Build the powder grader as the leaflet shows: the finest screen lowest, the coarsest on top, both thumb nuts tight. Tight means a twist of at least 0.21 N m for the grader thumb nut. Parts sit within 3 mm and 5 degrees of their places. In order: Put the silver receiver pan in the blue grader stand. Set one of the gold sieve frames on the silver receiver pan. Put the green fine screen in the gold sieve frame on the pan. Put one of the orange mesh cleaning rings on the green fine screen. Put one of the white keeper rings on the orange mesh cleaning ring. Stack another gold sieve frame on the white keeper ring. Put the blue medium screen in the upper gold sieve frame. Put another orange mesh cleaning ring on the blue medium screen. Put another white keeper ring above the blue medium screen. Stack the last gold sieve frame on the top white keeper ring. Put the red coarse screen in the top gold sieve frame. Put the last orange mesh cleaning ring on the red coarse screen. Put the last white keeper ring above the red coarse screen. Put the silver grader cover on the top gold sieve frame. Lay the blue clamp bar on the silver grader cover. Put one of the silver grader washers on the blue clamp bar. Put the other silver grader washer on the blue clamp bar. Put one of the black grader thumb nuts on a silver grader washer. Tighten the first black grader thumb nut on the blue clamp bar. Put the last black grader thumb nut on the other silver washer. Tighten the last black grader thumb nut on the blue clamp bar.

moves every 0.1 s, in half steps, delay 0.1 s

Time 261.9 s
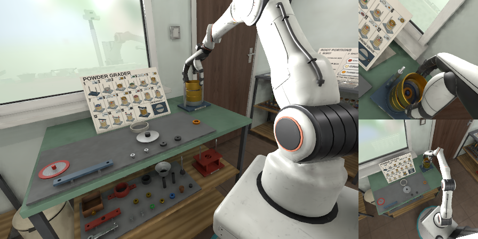C525 R519555504501600500432500574093t521510677i534625678m509624678r486560579l469559572e558479382

R500504498
R500506498
R500506498
R500506496
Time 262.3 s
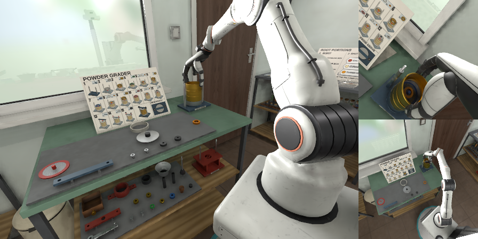C525 R519557504501600500432500573093t521510677i534625678m509624678r486560579l469559572e558479382

R500502496
hold
R500498498
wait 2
R500500498t500516499i500492500m499492499
Rt500503500i500499500m500499500
Rt500499500i500501500m500501500
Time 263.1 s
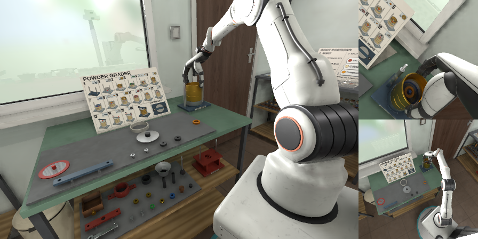C525 R519558504501600501432500574095t521508677i534625678m509625678r486560579l469559572e558479382

Rt500499500i500502500m500502500
Rt500499500i500502500m500502500
R500498496t500498500i500503500m500502500
Rt500494500i500505500m500505500r500499502l501498503
Rt500495500i500503500m500504500r500499505l500498505
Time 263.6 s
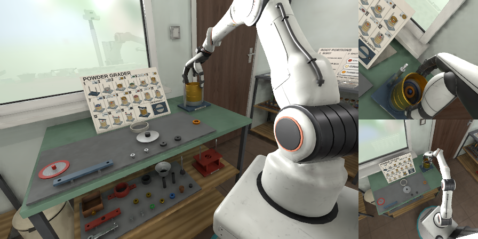C525 R519558504501600500432500574101t521506677i534628678m509628678r486560579l469559572e558479382

Rt500497500r500496507l501497508
Rr500498508
Rr500500506l500500504
Rr500501505l500500502
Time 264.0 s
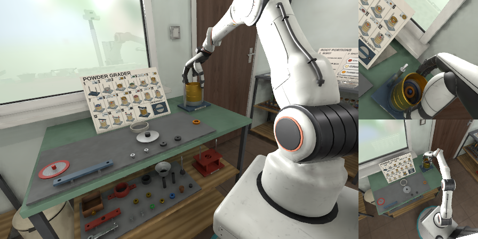C525 R519558504501600500432500574108t521501677i534631678m509631678r486557589l470556580e558479382

R500490498r500500503l500500502
R500474498r500500503l501500502
R500454498t500505500i500496500m500495500r500500502l501499503
R500436498t500510500i500491500m500490500
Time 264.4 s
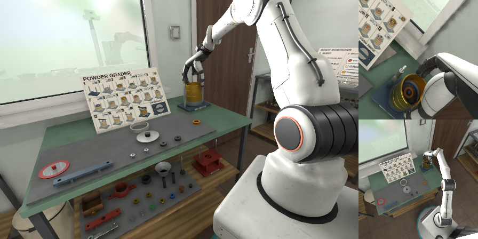C525 R519555504501600500432500574108t521502677i534630678m509631678r486558593l469556583e558479382

R500420498t500512500i500489500m500488500
R500404498t500512500i500489500m500488500
R498394496t500511500i500489500m500488500
R493390489t500510500i500488500m500488500
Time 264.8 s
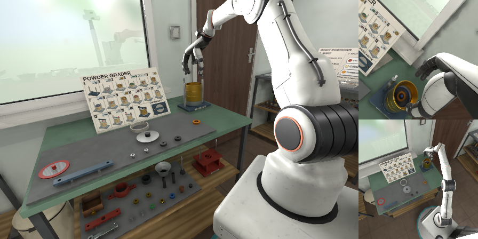C525 R519537504501600501432500574079t521516677i534617678m509616678r486557594l470555585e559478381

R480402476t500510500i500488500m500488500
R458426454500498500500t500509500i500487500m500488500
R439456435500496500500t500509500i500487500m500488500
R428488424500496500500t500510500i500489500m500489500
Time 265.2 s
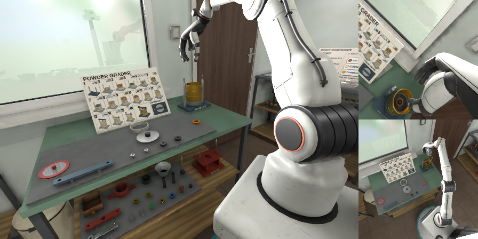C525 R512518497500600501432499573050t521528677i534600678m509600678r486558594l470555585e557476378

R426512422500496500500t500510500m500495500
R426520420500494500500t500500499
R428520420t501507499i499495499m500495499r500500498l500501498
R428522420500496502500t500503500i500499500m500499500r500499500l500501500
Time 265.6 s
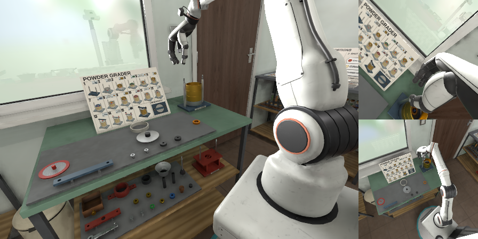C525 R496521480501600501429499571034t521536676i534591678m509592678r486557594l470555585e554467364

R430522422500494502500
R428522422i500501500m500501500r500500501
R426522420498496500500t500502500i500501500m500501500
R426522420500494500500
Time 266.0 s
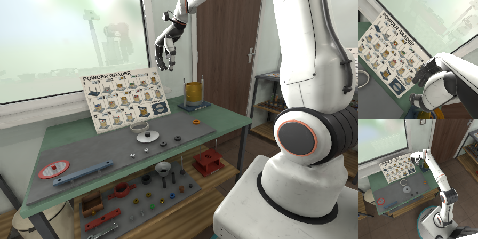C525 R480527463500600502427499569029t522540677i534590678m509591678r486557594l470556585e553463353

R428522422500494502500
R430522422
R430522422500496502500
R426524420500494502500
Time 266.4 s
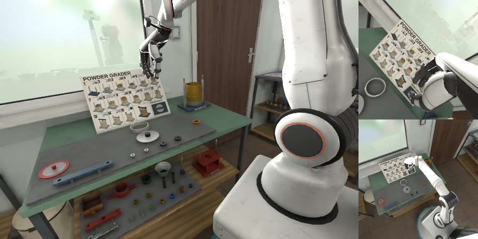C525 R464532447500600502425499566028t522542676i534591678m509591678r486557594l470556585e551461345

R428522422500494502500
R428522422
R430524422498496502500
R430524422500494502500
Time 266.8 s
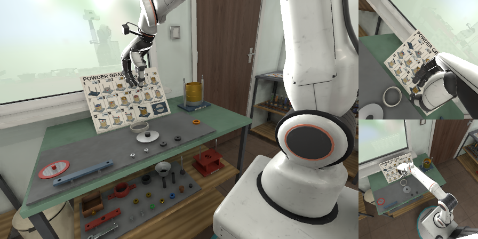C525 R447537430500600502423498564028t522542676i534591678m509591678r486557594l470556585e549460341

R428524422500494502500
R430522422500496502500
R430524422500496502500
R430524422500494502500
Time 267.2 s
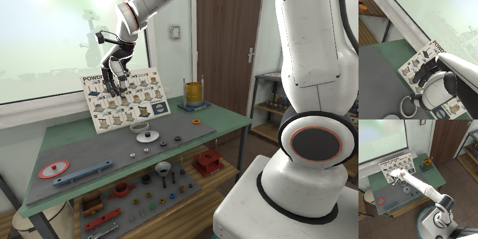C525 R431543413500600502421498561028t522542676i534591678m509591678r486557594l470556585e545461339

R428524422498494502500
R430522424
R430522422500496502500
R430524422500494502500
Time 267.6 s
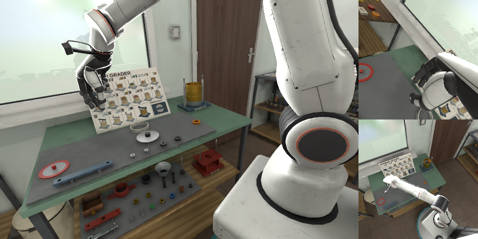C525 R415549396499600502419499559028t522542676i534591678m509592678r486557594l470556585e537463338

R430526424500494504500
R432530424500496504500
R436538426500496502500
R439548431500496502500
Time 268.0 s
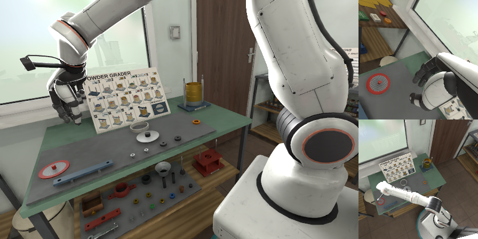C525 R399555380499600502417498556028t522542676i534591678m509592678r486557594l470556585e527467336

R447558439
R456562450500498504500
R465566459
R471572465498498502500
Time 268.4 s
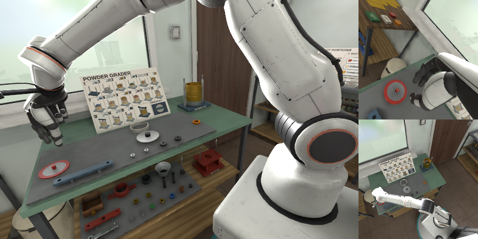C525 R387569367499600502416498554028t522542676i534591678m509592678r486557594l470556585e516473333

R478568474
R485552485
R493532491
R500512498
